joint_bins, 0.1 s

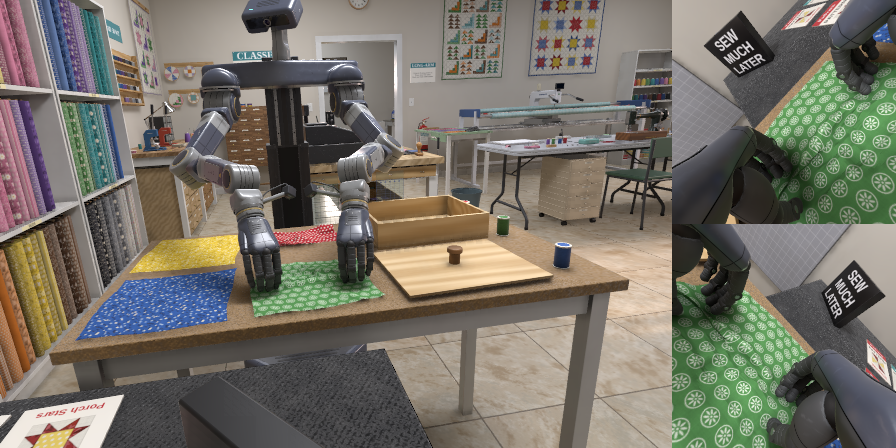R joints 14 59 -62 48 40 -51 16, 693 -95 14, 1 1 -100, 97 25 1, 26, tips 15 25 123, 21 65 125, 4 67 125, -12 67 122, -28 69 110. L joints 9 61 -59 42 40 -50 15, 703 73 15, 1 0 -100, -96 27 -1, 31, tips 15 -21 125, 21 -67 125, 4 -67 125, -12 -66 122, -27 -68 109. Torso joints 562. Base. Camera 1487 -72 360, -95 15 -28, 17 98 -5

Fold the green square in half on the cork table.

128 128 128 129 128 128 128 0 129 141 123 128 120 125 128 123 126 128 126 128 128 126 128 128 128 128 129 128 128 128 0 129 117 123 128 134 125 128 131 126 128 129 128 128 129 128 128 128 128 128
